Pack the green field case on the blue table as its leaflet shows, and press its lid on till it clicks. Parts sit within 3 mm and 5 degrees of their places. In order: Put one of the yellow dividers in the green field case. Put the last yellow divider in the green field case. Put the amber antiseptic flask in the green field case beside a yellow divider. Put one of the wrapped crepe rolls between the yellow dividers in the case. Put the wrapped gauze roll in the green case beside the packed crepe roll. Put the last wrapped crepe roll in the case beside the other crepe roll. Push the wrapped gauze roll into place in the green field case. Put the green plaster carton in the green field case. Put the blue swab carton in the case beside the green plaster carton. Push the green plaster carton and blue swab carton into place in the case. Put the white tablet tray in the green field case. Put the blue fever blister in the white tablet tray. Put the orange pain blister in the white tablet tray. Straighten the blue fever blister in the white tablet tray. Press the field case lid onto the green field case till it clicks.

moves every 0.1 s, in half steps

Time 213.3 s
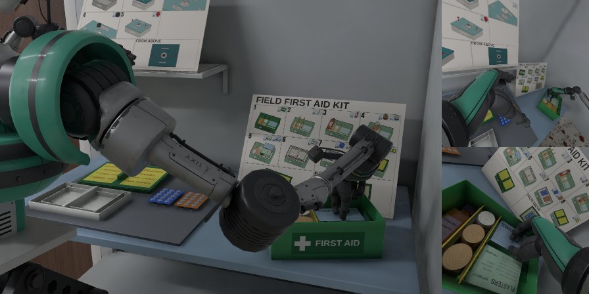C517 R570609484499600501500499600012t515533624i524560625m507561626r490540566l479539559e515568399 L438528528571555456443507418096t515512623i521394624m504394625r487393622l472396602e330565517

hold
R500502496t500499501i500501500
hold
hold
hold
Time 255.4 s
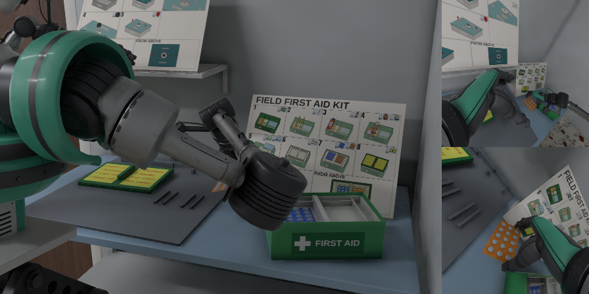C517 R514599512519598498524498597089t515493624i524598625m506597625r490543556l478542551e519564408 L438528528571555456443507418096t515512623i521394624m504394625r487393622l472396602e330565517

R586468448496490486500
R589470449496490486500
R591472448496490486500
R591476448496490486500
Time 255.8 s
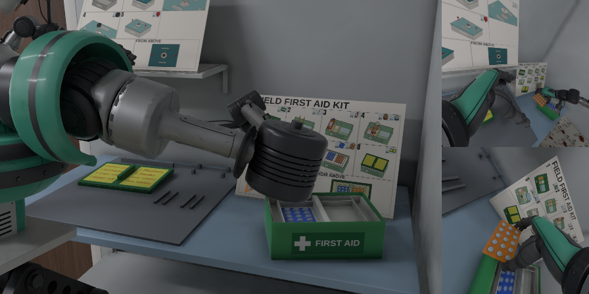C517 R532593501529596497517498599089t515493624i524598625m506597625r490543556l478542551e524547395 L438528528571555456443507418096t515512623i521394624m504394625r487393622l472396602e330565517

R591478448496490486500
R591482448498490486500
R591484448498490486500
R590488446497490488500
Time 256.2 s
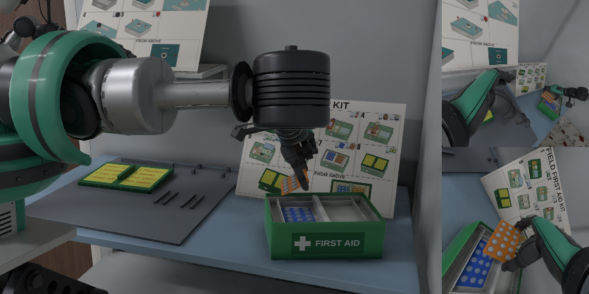C517 R551590490538592498509499600089t515493624i524598625m506597625r490543556l478542551e524522387 L438528528571555456443507418096t515512623i521394624m504394625r487393622l472396602e330565517

R592490446499490487500
R590494446499490487500e484446490
R583500450499490487500e489464494
R561514464500492489500
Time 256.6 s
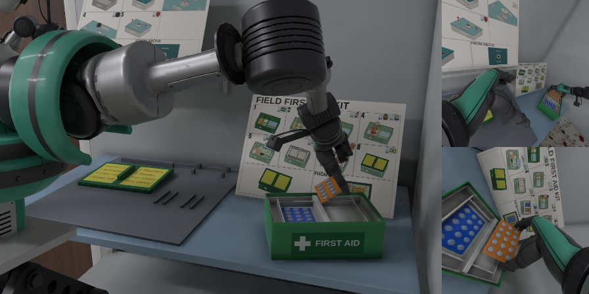C517 R569589480546589500502499600089t515493624i524598625m506597625r490543556l478542551e520509385 L438528528571555456443507418096t515512623i521394624m504394625r487393622l472396602e330565517

R538524476499494492500
R515522489
hold
R498500501502500499500
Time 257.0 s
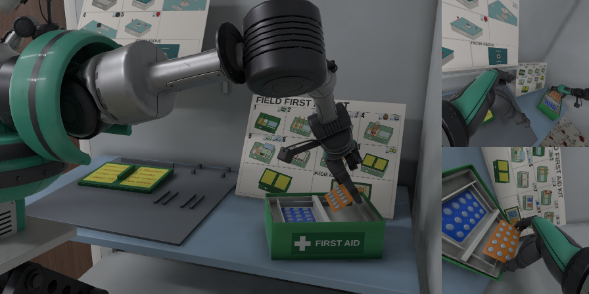C517 R572592478548588500500500600089t515493624i524598625m506597625r490543556l478542551e521510386 L438528528571555456443507418096t515512623i521394624m504394625r487393622l472396602e330565517

hold
hold
R502506499499502507500
R504512498498502514500
